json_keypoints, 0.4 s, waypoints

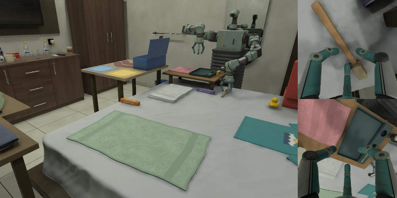R 496 -159 328, 0 0 -100, 0 100 0, 63, tips 0 -40 146, 34 20 147, -34 20 147. L 606 219 27, 0 0 -100, 10 -100 0, 49, tips 0 33 147, 28 -17 147, -28 -17 147. Base. Camera 2307 757 597, -70 -61 -37, -66 75 0
{"right": {"points": [496.1, -158.4, 447.8, 496.1, -199.9, 327.8, 495.9, -117.1, 327.7], "thumb": [0.0, -39.6, 146.2], "index": [34.0, 19.7, 146.6], "middle": [-34.0, 19.7, 146.6]}, "left": {"points": [606.3, 219.5, 146.5, 609.0, 184.8, 26.6, 602.4, 254.0, 26.5], "thumb": [0.0, 33.1, 146.7], "index": [28.0, -16.6, 146.9], "middle": [-28.0, -16.5, 146.9]}, "base": [0.0, 0.0, 0.000]}

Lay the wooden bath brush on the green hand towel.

{"right": {"points": [495.8, -158.1, 448.0, 495.8, -199.8, 328.1, 495.6, -116.8, 328.0], "thumb": [0.0, -39.6, 146.3], "index": [34.2, 20.0, 146.7], "middle": [-34.2, 20.0, 146.7]}, "left": {"points": [605.1, 219.5, 130.2, 608.1, 186.1, 10.3, 602.4, 252.8, 10.2], "thumb": [0.0, 28.6, 146.7], "index": [24.4, -14.2, 146.8], "middle": [-24.5, -14.1, 146.7]}, "base": [-0.1, -0.1, 0.000]}
